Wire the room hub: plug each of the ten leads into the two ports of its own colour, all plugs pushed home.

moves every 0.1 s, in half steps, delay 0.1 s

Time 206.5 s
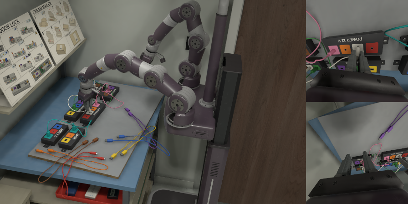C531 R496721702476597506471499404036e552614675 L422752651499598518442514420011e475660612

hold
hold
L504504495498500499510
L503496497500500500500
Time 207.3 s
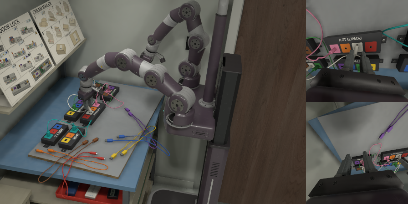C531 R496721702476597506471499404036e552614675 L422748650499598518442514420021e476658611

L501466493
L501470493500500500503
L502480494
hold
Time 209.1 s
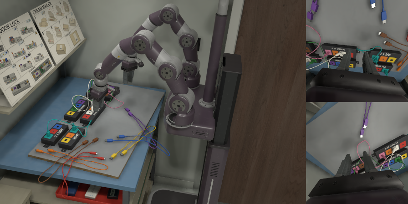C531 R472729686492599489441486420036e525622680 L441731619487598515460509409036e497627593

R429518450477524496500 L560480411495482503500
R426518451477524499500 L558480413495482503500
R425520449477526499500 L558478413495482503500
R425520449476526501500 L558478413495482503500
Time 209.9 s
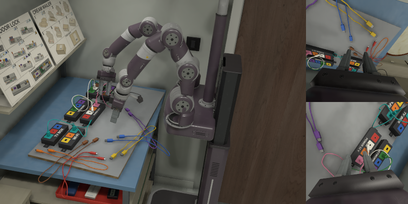C531 R440739664488591461416469455036e500641679 L465722581477597506484502401036e525614578

R463534466489510504500 L514496480
R480522480
R492506494497502503500
hold
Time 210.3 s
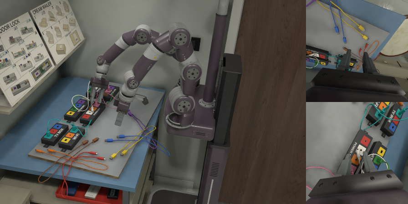C531 R431746656483587454413465465036e493650677 L469720575476597503489500401036e530613577

hold
R503498500
hold
hold
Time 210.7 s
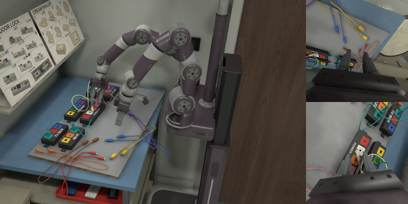C531 R431746656482587454413464466036e493650677 L470720575476597503489500401036e530613577

hold
hold
R503498503 L503498503
hold
hold
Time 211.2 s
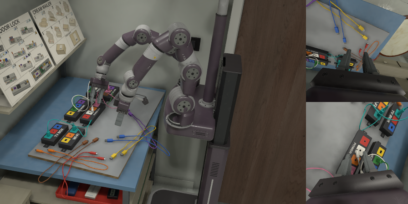C531 R431746656482587454413464466036e493650678 L470720575476597503489500401036e530613577

hold
R497514497500498500488
R492530494
R491536489500498500500
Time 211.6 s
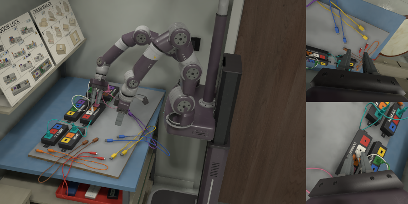C531 R430748656483587454413464465024e493651678 L470720575476597503489500401036e530613577

R492534488
R496522492500500500500
R501508496
R501500498500500500500
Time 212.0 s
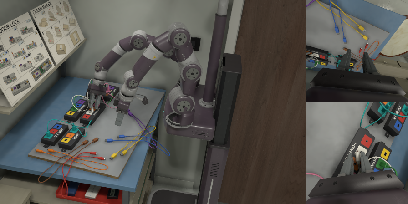C531 R428755654484587454414465464024e489657677 L469720575476597503489500401036e530613577

hold
hold
R503498500500500500476
hold
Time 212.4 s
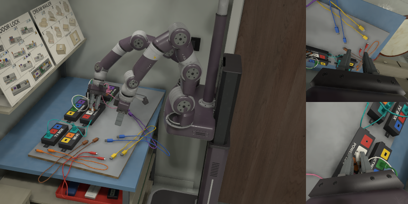C531 R428755653484587454413465464022e489657676 L470720575476597503489500401036e530613577

hold
hold
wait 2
R502484501507496501505
R503468503516492503500
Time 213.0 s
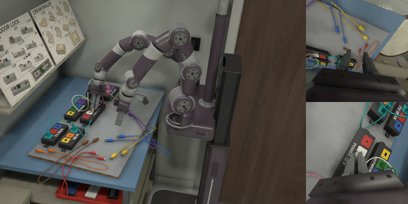C531 R428755653484588454414465464011e489657676 L470720575476597503489500401036e530613577

R503462503523488504500
R504466501530484505500
R501476498533482504500
R500488497533482507500
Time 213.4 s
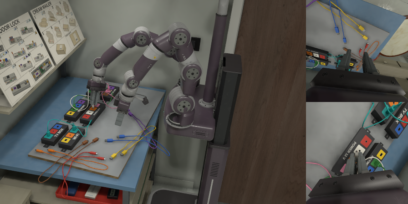C531 R429747654485594470419471449012e492651672 L470720575476597503489500401036e530613577

R500496497531482510500
R501496498529482512500
R500496497529482512500
R501496496530482515500
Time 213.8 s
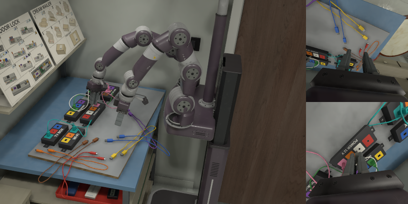C531 R428746653480598490430479432012e494647665 L470720575476597503489500401036e530613577

R500496497528482516500
R498496496528480516500
R497494497527480518500
R497494497526478519500
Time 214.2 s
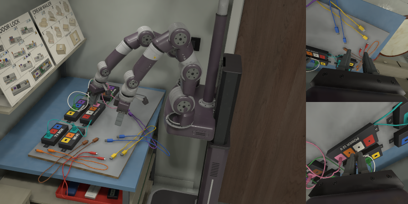C531 R427746652469595507443487419012e497645659 L470720575476597503489500401036e530613577

R497494495523478519500
R497492495522478521500
R495492493522478524500e516502485
R495492493520478522500e519508487 Le500498500
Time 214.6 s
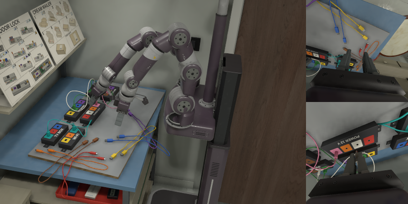C531 R426745651453587516460495409012e500645655 L470720575476597503489500401036e530613577

R497492495514484517500
R498494496510490513500
R498496499505494507500
hold
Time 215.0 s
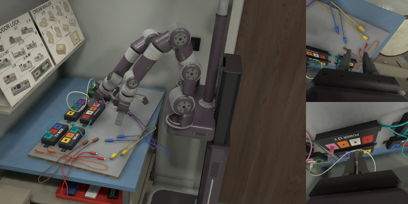C531 R425744649441579518470500405012e504647653 L470720575476597503489500401036e530613577

hold
R503498503502500501500
hold
R503496500
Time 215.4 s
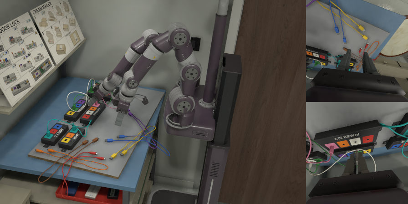C531 R425744649441579518471500404012e504647653 L469721575476597503489500401036e530613577

R503500500499500502490
R503514500500500503500
R504526501503500505500
R506532500505500507500
